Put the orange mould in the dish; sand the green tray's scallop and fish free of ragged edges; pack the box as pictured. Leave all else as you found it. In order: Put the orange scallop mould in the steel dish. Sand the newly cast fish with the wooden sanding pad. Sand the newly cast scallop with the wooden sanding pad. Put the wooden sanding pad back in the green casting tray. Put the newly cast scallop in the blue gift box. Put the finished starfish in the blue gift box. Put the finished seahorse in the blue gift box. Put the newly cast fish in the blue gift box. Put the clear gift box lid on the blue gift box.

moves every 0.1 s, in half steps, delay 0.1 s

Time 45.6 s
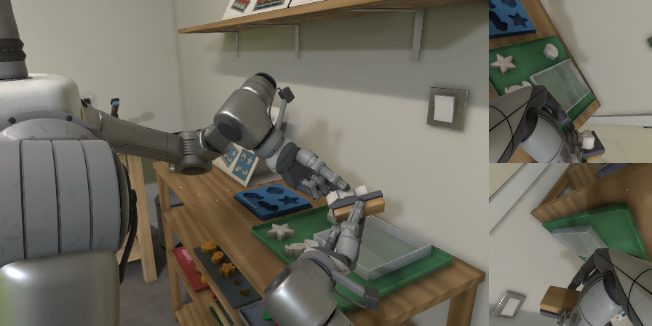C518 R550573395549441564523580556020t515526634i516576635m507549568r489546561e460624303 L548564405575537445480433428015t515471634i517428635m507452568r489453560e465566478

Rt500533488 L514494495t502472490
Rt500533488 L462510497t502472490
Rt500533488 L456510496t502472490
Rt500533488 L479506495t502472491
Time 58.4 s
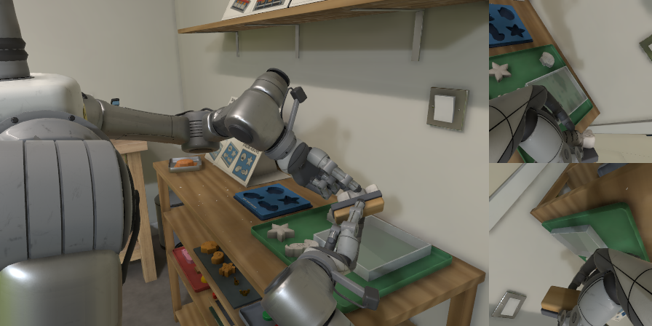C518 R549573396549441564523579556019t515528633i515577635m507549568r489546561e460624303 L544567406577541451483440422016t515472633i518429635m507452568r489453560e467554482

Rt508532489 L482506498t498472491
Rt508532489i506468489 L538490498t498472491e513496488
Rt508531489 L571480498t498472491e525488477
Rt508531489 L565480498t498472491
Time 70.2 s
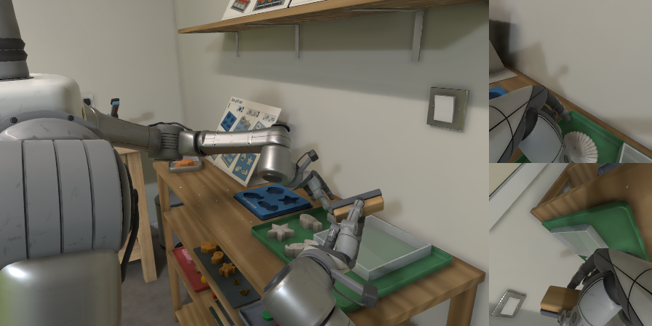C518 R549573396549441564523579556019t515528633i517577636m507549568r489546561e460624304 L560607479564576488482500402047t511493634i516406635m507453580r489456571e444564497

Rt513531489 L511528498501502501500t501490500i500510500
Rt513531489 L501530499t502489500i500511500
Rt513531489 L499522499t501491500i500505500
Rt513531489 L499510499t500499500i500501500
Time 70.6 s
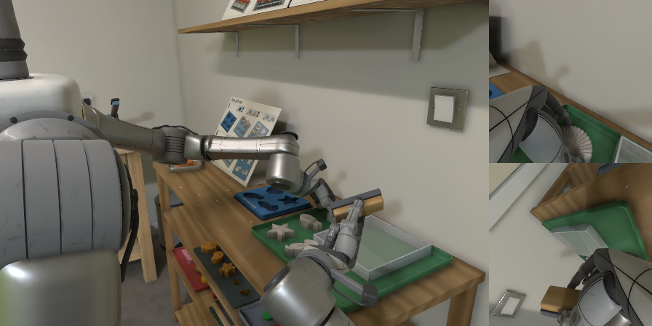C518 R549573396549441564523579556019t515528633i517577636m507549568r489546561e460624304 L562612479563577488481500402033t513483634i516415635m507453580r489456571e445566495

Rt513531489 Li500505500
Rt514531489 L497502500t500497500i501510499m500500497r500500498
Rt514531489 Lt500491499i501513498r500500497
Rt514531489 Lt500490499m500500496r500500497
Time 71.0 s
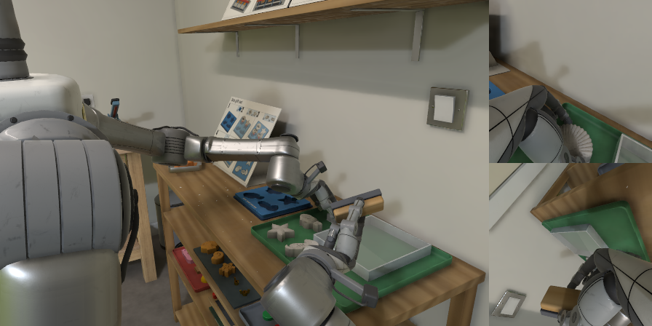C518 R549573396549441564523579556019t515528633i517577636m507549568r489546561e460624304 L562613479563577488481500402033t513484634i516417635m507453578r489456570e445566495

Rt514531489 Lt501488499i501512499m500500497r500500497
Rt514531489 L499486499t501479497i502520497m500500497r500500497
Rt514531489 L499462499t503468493i504531492m500500497r500500497
Rt514531489 L499442493499500499500t503465491i504533490m500500497r500499497
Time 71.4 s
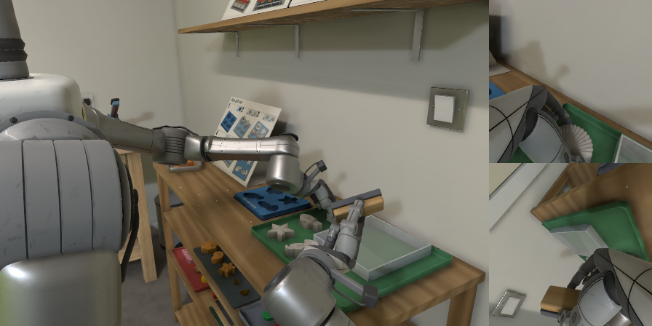C518 R549573396549441564523579556019t515528633i517577636m507549568r489546561e460624304 L562610479563577488481500402031t513483634i517418636m507453574r489456566e446565495

Rt514531489 L498436483496500498500t503464490i504535489m500500497r500499497
Rt514531489 L500436465487500498500t504464490m500500497r500499497
Rt514531489 L502436439479498495500t503465490m500500497r500499497
Rt514531489 L504438421475498493500t503465490m500500497
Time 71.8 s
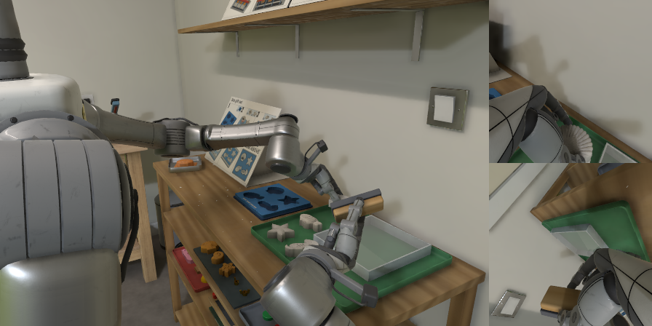C518 R549573396549440564523579556019t515528633i517577636m507549568r489546561e460624304 L562597471565574482482492402031t513482634i515419635m507453570r489455562e448560496

Rt514531489 L503440411472498493500t503465490m500499498r500499498
Rt514531489 L503438408469498493500t503465491m500499498r500499499e531508475
Rt514531489 L503438408469498493500t503465491
Rt514531489 L505440410469498493500t503465491m500499499
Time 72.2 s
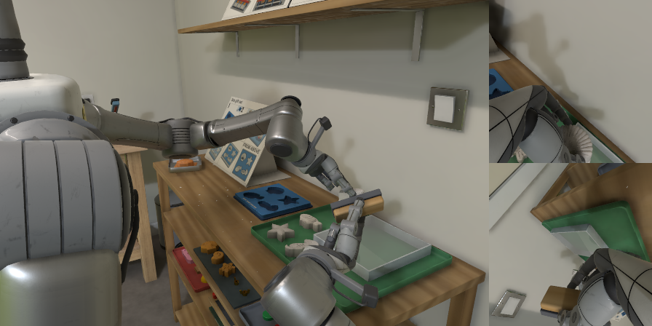C518 R549573396549440564523579556019t515528633i517577636m507549568r489546561e460625304 L563584452569565468483472406031t513483634i515419635m507452568r489454560e454561491

Rt514531489 L505438410469498493500t503465490
Rt514531489 L503440408471498491500t503465490
Rt514531489 L503440408471498491500t503465491
Rt514531489 L502440409469498493500t503465491e538510455
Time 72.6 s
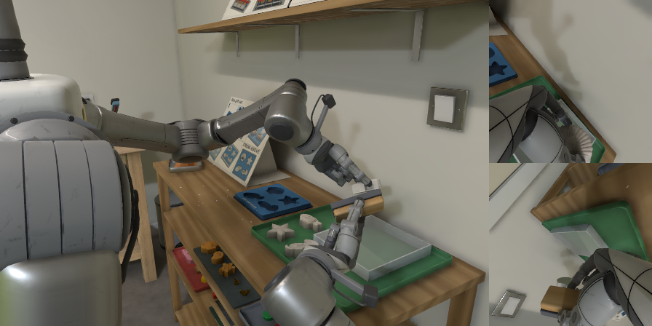C518 R549573396549440564523579556019t515528633i517577636m507549568r489546561e460625304 L565571432573553457483453414031t513483634i515419635m507451567r489454560e462561484

Rt514531489 L502440409469500493500t503465490
Rt515531489 L502442409471500491500t502465490
Rt515531489 L502444412472498493500t502465490
Rt515531489 L502450425475498493500t502465490
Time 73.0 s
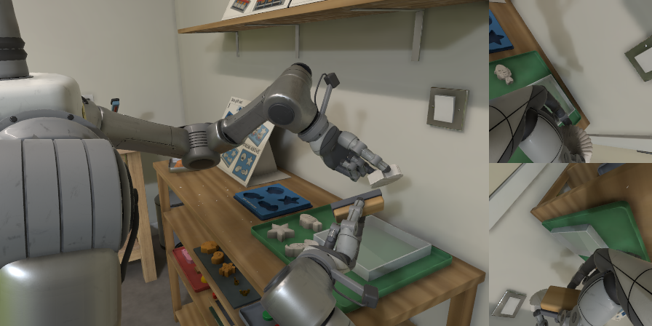C518 R549573396549440564523579556019t515528633i517577636m507549568r489546561e460624303 L566558412576538448481436426031t513482634i515419635m507451567r489454560e470561474

Rt515531489 L500462443482498495500t502465491
Rt515531489 L497476467489500497500t502465491
Rt515531489 L496490487t502465491e505508488
Rt515531489 Lt502465491
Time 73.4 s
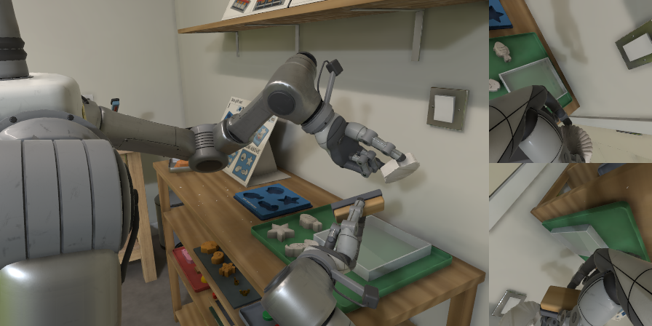C518 R549573396549440564523579556019t515528633i517577636m507549568r489546561e460624304 L566553404577532445480430432031t513483634i515419635m507451567r489454560e474561469

Rt515531489 L499498501499500499500t502465491
Rt515531489 Lt502465491
Rt515531489 Lt502465490
Rt515531489 L496498501t502465490
Rt515531489 Lt501465491
Rt515531489 L494498503t501465491
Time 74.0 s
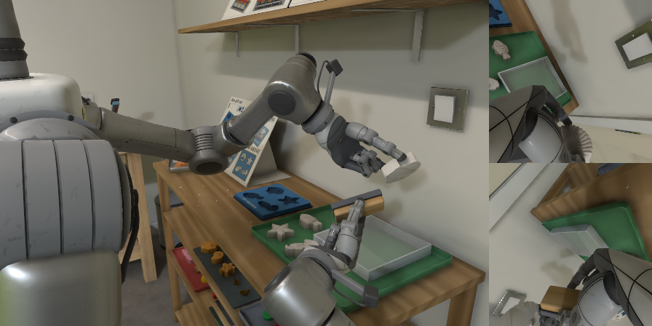C518 R549573396549440564523579556019t515528633i517577636m507549568r489546561e460624304 L566553404577531445480430432031t513483634i515419635m507451567r489454560e474562469

Rt515531489 L494498503t501465491
Rt515531489 L494498503t501465491
Rt515531489 Lt501465491
Rt515531489 Lt501465491
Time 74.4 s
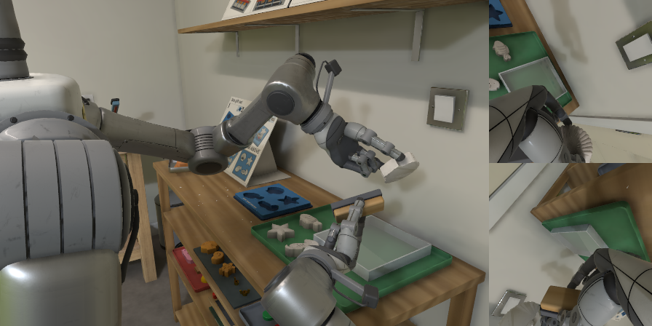C518 R549573396549440564523579556019t515528633i517577636m507549568r489546561e460624304 L566553404577531445480430432031t513483634i515419635m507451567r489454560e474562469

Rt515531489 L496498501t501465490
Rt515531489 L480508505501500501500t501465490
Rt515531489 L460520506504502502500t501465490
Rt515531489 L446530509504502502500t501465491
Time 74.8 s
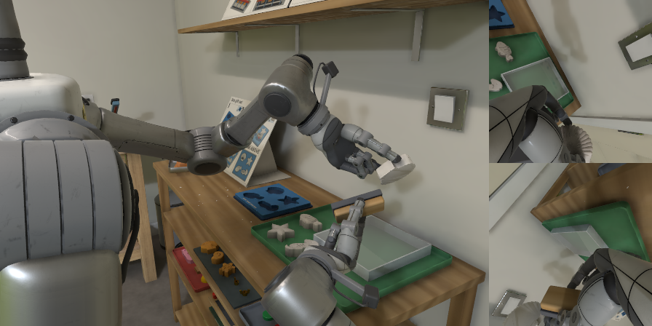C518 R549573396549440564523579556019t515528633i517577636m507549568r489546561e460624304 L562555405577532445480430431031t513483634i515419635m507451567r489454560e471564471

Rt515531489 L439536510506502503500t500465491
Rt515531489 L443536511504502504500t500465491
Rt515531489 L454530506503502503500t500465491
Rt515531489 L467524500503502503500t500465491
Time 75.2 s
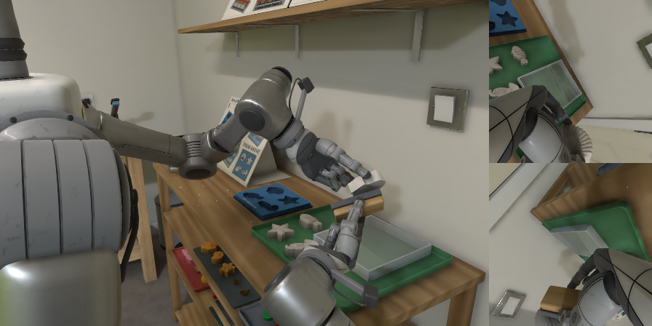C518 R549573396549440564523579556019t515528633i517577636m507549568r489546561e460624304 L551563407576535445480432429031t513483634i515419635m507451567r489454560e465569476

Rt515531489 L479520495t500465490
Rt515531489 L485516492t500465490
Rt515531489 L485516492t500465490e490520495
Rt515531489 L465524500t500465491
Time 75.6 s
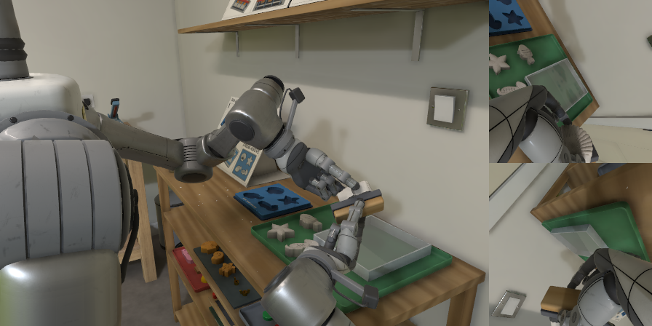C518 R549573396549441564523579556019t515528633i517578636m507549568r489546561e460624303 L548567406575536445481432429031t513482634i515419635m507451567r489454560e463572476

Rt515531489 L449532506t500465491
Rt515531489 L481518506t499465491
Rt515531489 L535496500t499465491
Rt515530489 L570484497t499465491
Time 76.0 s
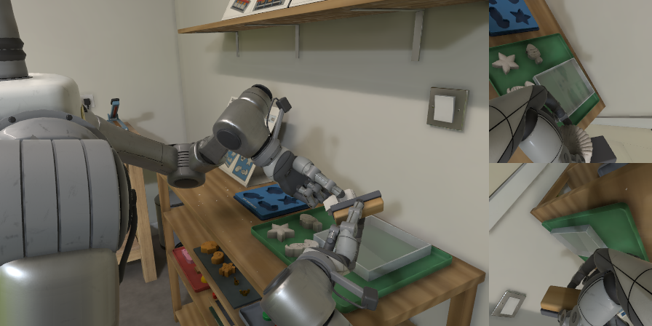C518 R549573396549440564524579556019t515528633i517578636m507549568r489546561e460624303 L545569408575536444480432429031t513482634i515418635m507451567r489454560e460574478

Rt515530489 L571482495t499465491
Rt515530489 L522494494t499465491
Rt515530489 L462508497t499465491e484518503
Rt515530489 L427518496t499466491i506536489
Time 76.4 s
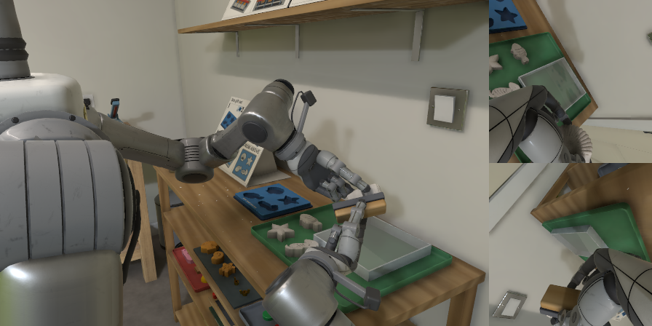C518 R549573395549440563523579556019t515528633i517578636m507549568r489546561e460624303 L550568407575536445481432429031t513482634i515418635m507451567r489454560e462572476

Rt515530489 L427520496t499466491
Rt515530489 L478508496t499465491
Rt515530489 L536492495t498466491
Rt515530489 L568482495t498465491
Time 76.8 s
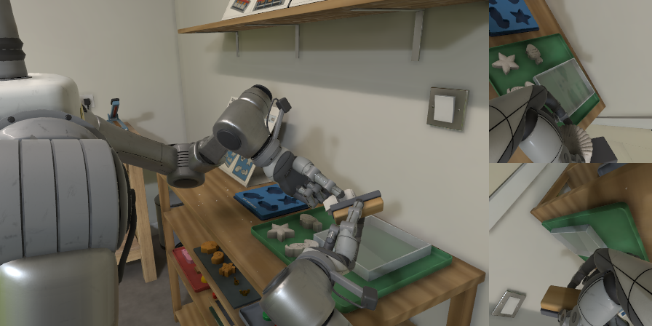C518 R549573395549440564524579556019t515528633i517578636m507549568r489546561e460624303 L545569408575536445480432429031t513482634i516418635m507451567r489454560e460574478

Rt515530489 L570480494t498466491
Rt515530489 L520492495t498465491
Rt515530489 L462508497t498465491e483518505
Rt515530489 L428518498t498466491e465532512
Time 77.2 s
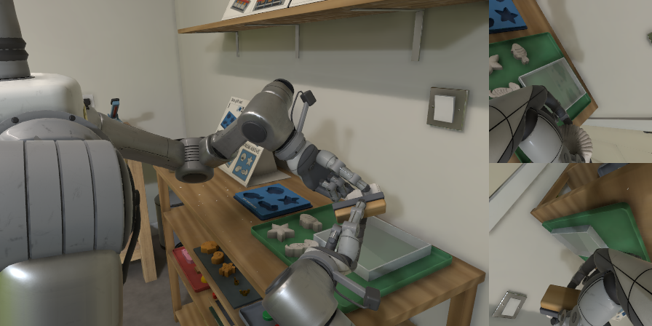C518 R549573395549440563523579556019t515528633i517578636m507549568r489546561e460624303 L550568407575536445481432429031t513482634i516418635m507451567r489454560e462572476

Rt515530489 L427520496t498466491
Rt515530489 L478508496t498466491
Rt515530489 L537492496t498466491
Rt515530489 L571482495t498465491
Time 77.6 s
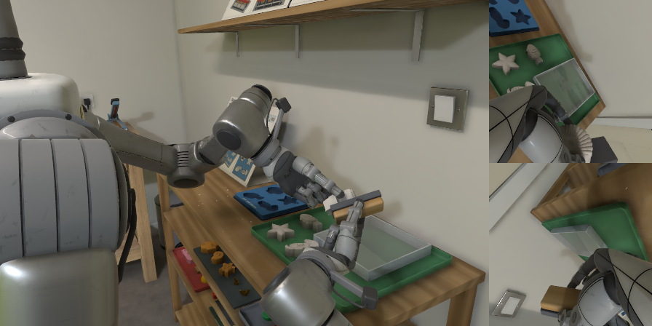C518 R549573396549440564523579556019t515528633i517578636m507549568r489546561e460624303 L545569408575536445480432429031t513482634i516418635m507451567r489454560e460574478

Rt515530489 L570480494t498466491
Rt515530489 L516484485t498466491
Rt515530489 L456492478t498465491e499508496
Rt515530489 L421496472t498466491e488512505
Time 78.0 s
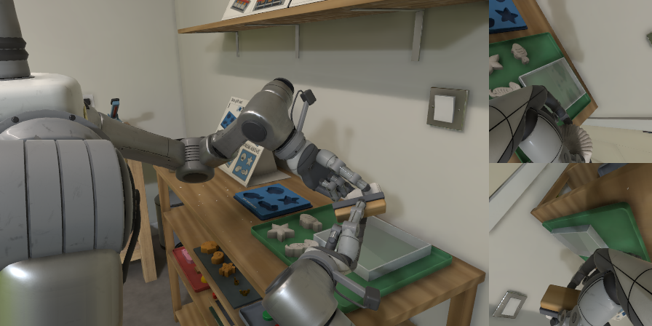C518 R549573395549440563523579556019t515528633i517578636m507549568r489546561e460624303 L550567406575536445481432429031t513482634i516418635m507451567r489454560e463571476

Rt515530489 L421498472t498466491e493488517
Rt515530489 L474492480t498466491e511472509
Rt515530489 L536484489t498466491e526470493
Rt515530489 L571480492t498466491
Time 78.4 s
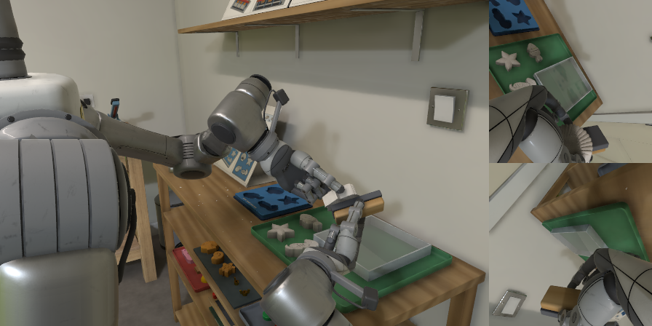C518 R549573395549440563523579556019t515529633i517578636m507549568r489546560e460624303 L544565403575536445481432429031t513482634i516418635m507451567r489454560e465567477

Rt515530489 L570480494t498466491
Rt515530490 L519494494t498466491
Rt515530489 L461508495t498466491
Rt515530490 L427518496t498466491
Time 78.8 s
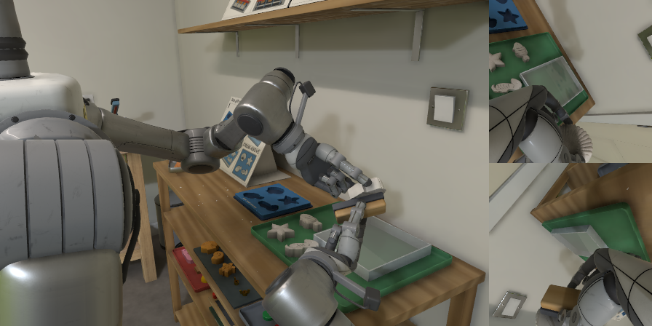C518 R549573395549440563523579556019t515529633i517578636m507549568r489546561e460624303 L549564402575537445481432429031t513482634i516418635m507451567r489454560e467565476

Rt515530490 L428520498t498466491
Rt515530490 L478508496t498466491
Rt515530489 L536492495t498466491e516496485
Rt515530489 L570482494t499466491
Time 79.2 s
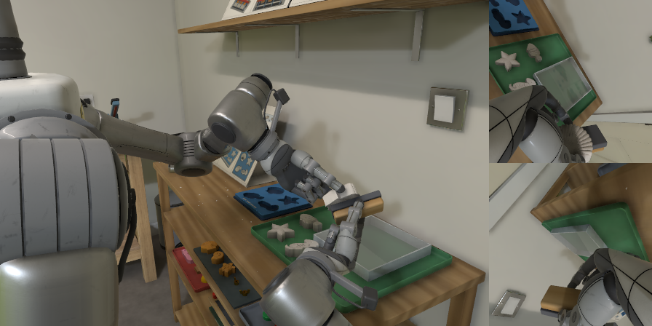C518 R549573395549440563523579556019t515529633i517578636m507549568r489546561e460624303 L544565403575536445481432429031t513482634i516418635m507451567r489454560e465567477

Rt515529490 L573482494t498466491
Rt515529490 L520494495t498466491
Rt515529490 L463508495t498466491
Rt515530490 L453510496t499466491
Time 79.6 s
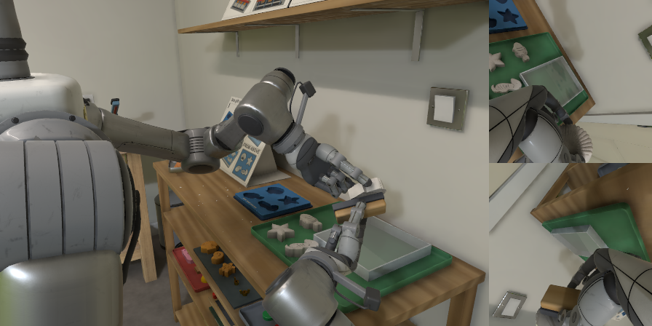C518 R549573395549440563523579556019t515529633i517578636m507549568r489546561e460624303 L549564403575537445481432429031t513482634i516418635m507451567r489454560e467565476

Rt515530490 Lt498466491
Rt515530490 Lt498466491
Rt515529490 Lt498466491
Rt515529490 L493504495t498466491
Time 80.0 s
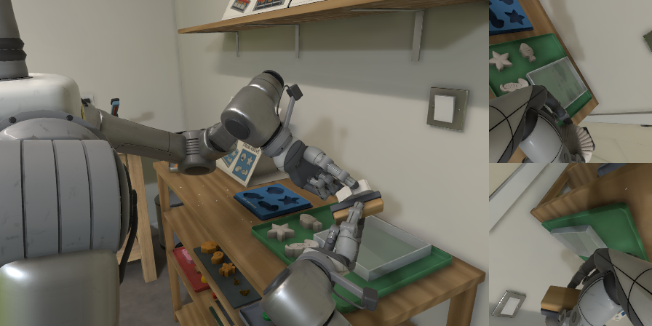C518 R549573395549440564523579556019t515529633i517578636m507549568r489546561e460624303 L547564403575536445481432429031t513482634i516418635m507451567r489454560e466566477

Rt515530490 L466508495t498466491
Rt515530490 L445514496t498466491
Rt515530490 L479506497t498466491
Rt515530490 L534490496t498466491e515494487
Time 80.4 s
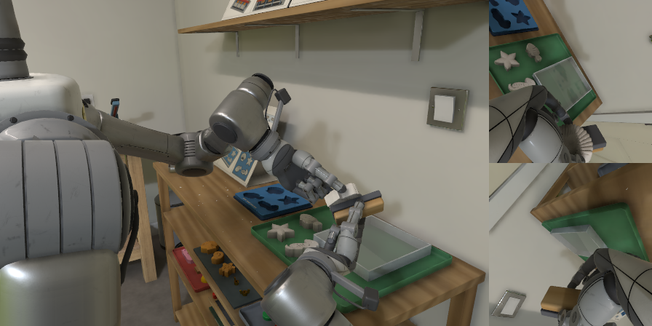C518 R549573395549440564524579556019t515529633i517578636m507549568r489546560e460624302 L541565403575536445480432429031t513482634i516419635m507451567r489454560e464567478

Rt515529490 L568482495t499466491e530484476
Rt515529490 L571482492t499466491
Rt515529490 L522494494t499466491
Rt515530490 L462508497t499466491
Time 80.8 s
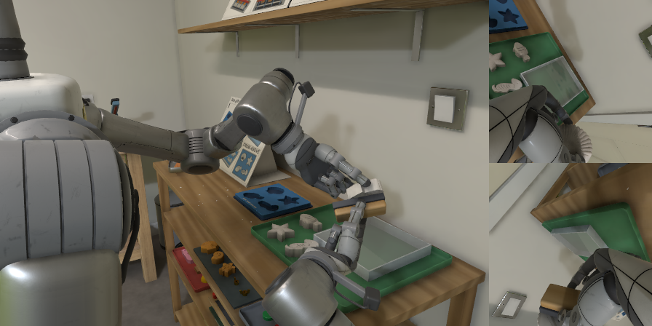C518 R550573395549440563523579556019t515529633i517578636m507549568r489546561e460624303 L552563402575537445481432429031t513482634i516418635m507451567r489454560e468564475

Rt515530490 L425518498t499466491
Rt515529490 L425520498t499466491
Rt515529490 L478508496t499466491
Rt515530490 L536490495t499466491
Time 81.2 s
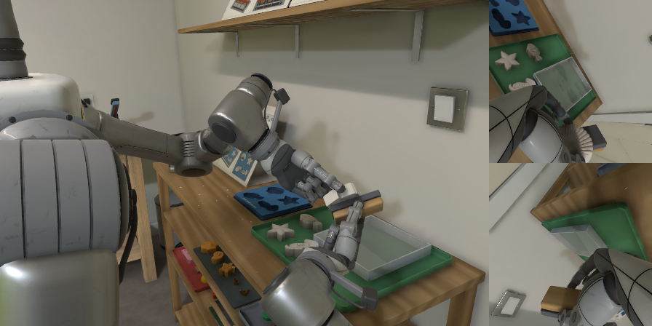C518 R549573396549440564524579556019t515529633i517578636m507549568r489546560e460624303 L541565403575536445480432429031t513482634i516418635m507451567r489454560e463568478

Rt515529490 L571482495t499466491e531482478
Rt515529490 L573480494t499466491e531484475
Rt515529490 L520494495t499466491
Rt515530489 L459508496t499466491
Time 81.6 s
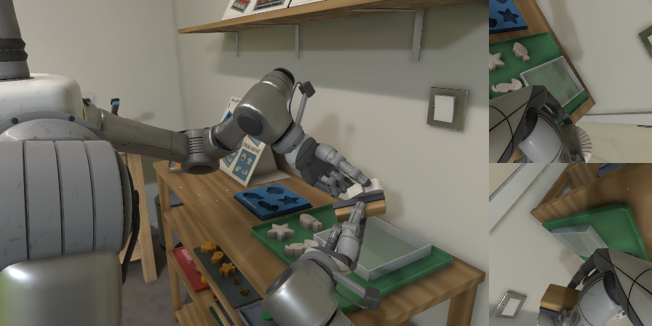C518 R550573395549440563523579556019t515529633i517578636m507549568r489546561e460624303 L552563403575537445481432429031t513482634i516418635m507451567r489454560e468564475

Rt515529490 L425518498t499466491
Rt515529490 L427520496t499466491
Rt515529490 L478508496t499466491
Rt515530490 L536492495t499466491
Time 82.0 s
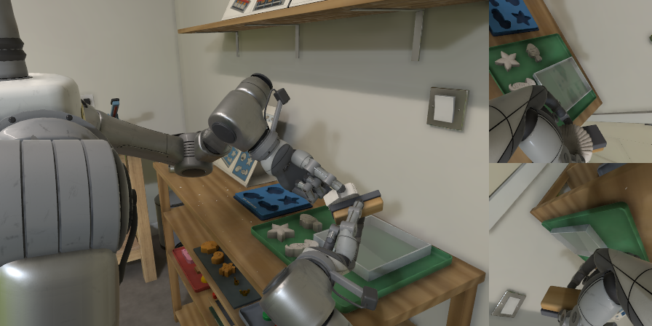C518 R549573396549440564524579556019t515529633i517578636m507549568r489546560e460624303 L541565403575536445480432429031t513482634i516418635m507451567r489454560e463568478

Rt515529490 L571482495t499466491
Rt515529490 L571480495t499466491e531482475
Rt515529490 L520492495t499466491
Rt515530489i504466487 L461508495t499466491
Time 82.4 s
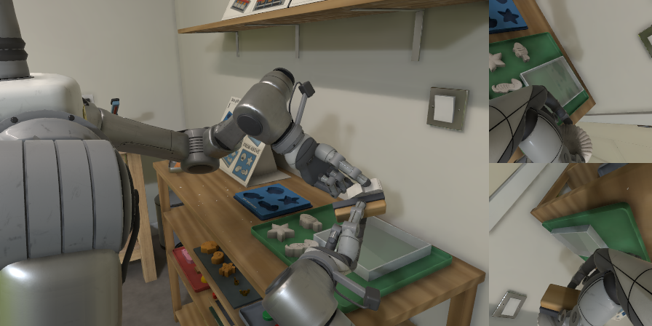C518 R550573396549440563523579556019t515528633i517578636m507549568r489546561e460624303 L552563403575537445481432429031t513482634i516418635m507451567r489454560e468565475

Rt515530490i504466488 L427518496t499466491
Rt515529490 L427520496t499466491
Rt514529490 L478508496t499466491
Rt515530489 L536492495t499466491
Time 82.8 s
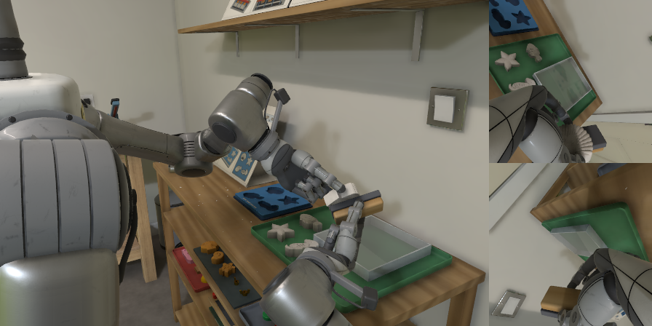C518 R549573396549440564524579556019t515529633i518578636m507549568r489546560e460624302 L541565403575536445480432429031t513482634i516418635m507451567r489454560e464568478

Rt514529490 L571482495t499466491
Rt514529490 L571480495t499466491
Rt514529489 L520492495t499466491e511500488
Rt514530489 L459508496t499466491
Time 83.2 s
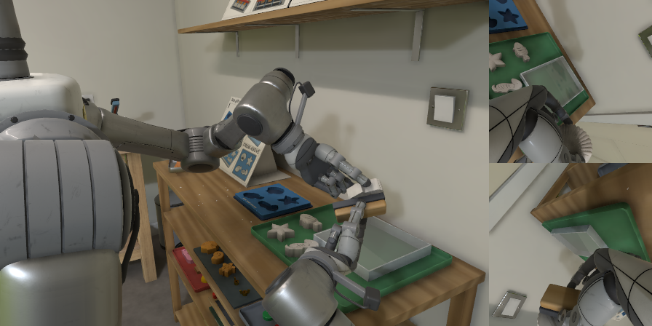C518 R550573396549440563523579556019t515528633i518578636m507549568r489546561e460624303 L552563403575537445481432429031t513482634i516418635m507451567r489454560e468564475

Rt514529489 L427518496t499466491
Rt514529490 L428520498t499466491
Rt514529490 L478508496t499466491
Rt514529490 L536490495t499466491
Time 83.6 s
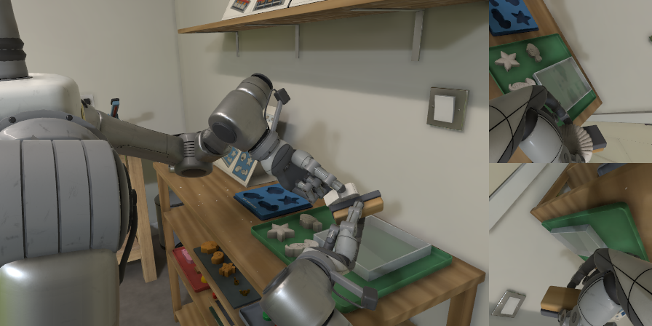C518 R549573396549440564524579556019t515529633i518578636m507549568r489546560e460624303 L541566403575536445480432429031t513482634i516418635m507451567r489454560e463568478

Rt514529490 L571480495t499466491
Rt514529490i503465487 L571482495t499466491
Rt514529490 L522502504t499466491
Rt515530489i505467488 L465524515t499466491e469530517
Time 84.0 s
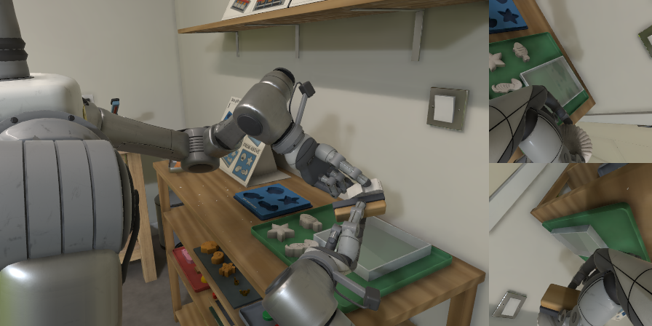C518 R550573396549441564523579556019t515529633i515578635m507549568r489546561e460624303 L552563403575537444481432429031t513483634i516419635m507451567r489454560e468564476

Rt514529490 L432540523t499465491i505535489
Rt514529490 L432542521t499466491
Rt514529490i504466488 L481522512t499466491
Rt514529490 L540498502t499466491
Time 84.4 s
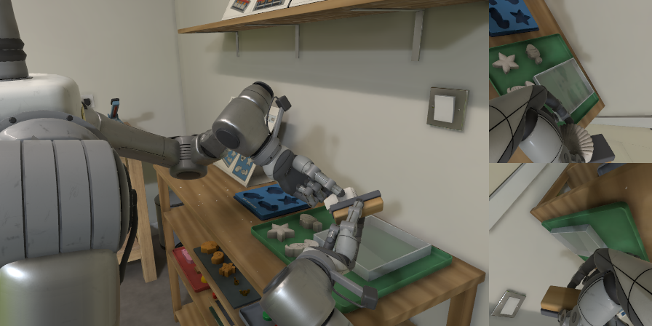C518 R549573396549440564524579556019t515529633i517578635m507549568r489546561e460624303 L542570407575536445480432429031t513482634i519419636m507451567r489454560e459571481

Rt514529490 L572482497t499466491
Rt514530490i505467489 L571480495t499466491
Rt514530490 L520492495t499466491
Rt514530490i506467489 L460508498t500466491
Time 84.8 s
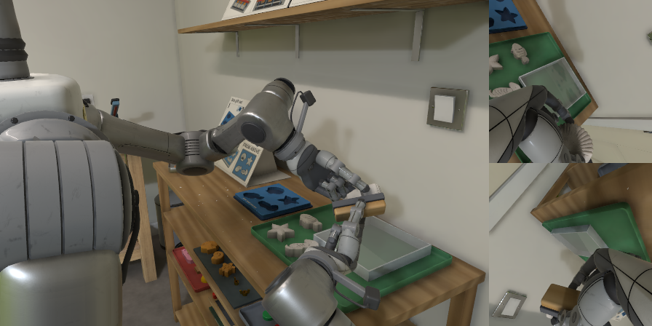C518 R550573396549441563523579556019t515528633i515578635m507549568r489546561e460624303 L553568407575537444481432429031t513482634i520418636m507451567r489454560e464566478

Rt514530490 L426518499t500466491e465530515
Rt514530490 L426518499t500466491
Rt514530490i505466488 L478506496t501466491
Rt514530490 L537490496t501466491
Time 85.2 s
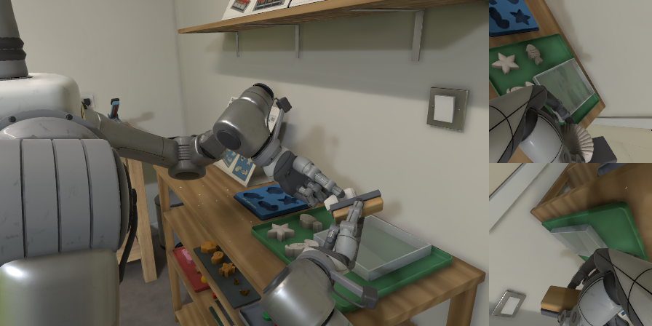C518 R549573396549440564524579556019t515528633i517578636m507549568r489546561e460624303 L542570408575536445481432429031t513482634i520419636m507451567r489454560e459571481

Rt514530490 L571480495t501466491
Rt514530490 L571480495t501466491
Rt514530489 L517492495t502466491
Rt514530489 L460508498t502466491
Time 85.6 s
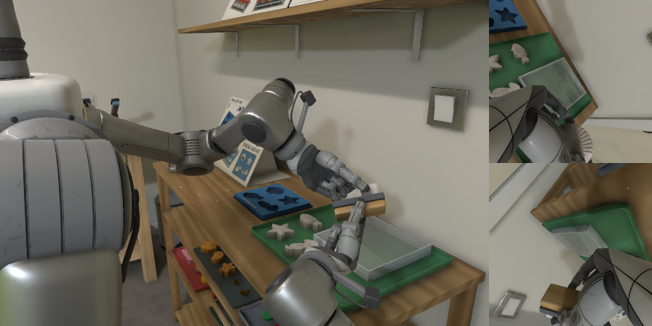C518 R550573396549441563523579556019t515528633i516578635m507549568r489546561e460624303 L553568407575537444481432429031t513482634i520418636m507451567r489454560e464566478

Rt514530489 L426518499t502466491
Rt514530490 L426520499t503466491e467530514
Rt514530490 L478506496t503466491
Rt514530490 L537490496t503466491
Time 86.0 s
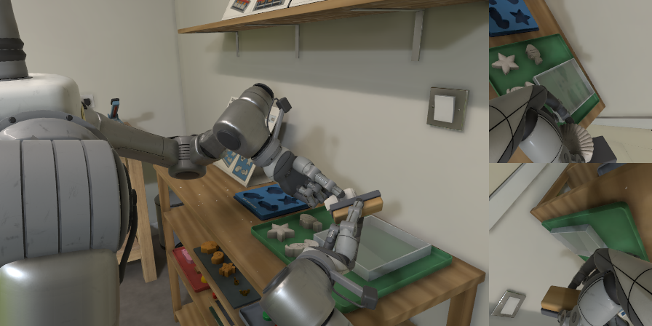C518 R549573396549440564524579556019t515528633i516578635m507549568r489546561e460625303 L542570408575536445481432429031t513482634i520418636m507451567r489454560e459571481

Rt514530489 L571480495t503466491
Rt514530490 L568480495t504466491
Rt513530490 L517492495t504466491
Rt513530490 L460508498t504466491
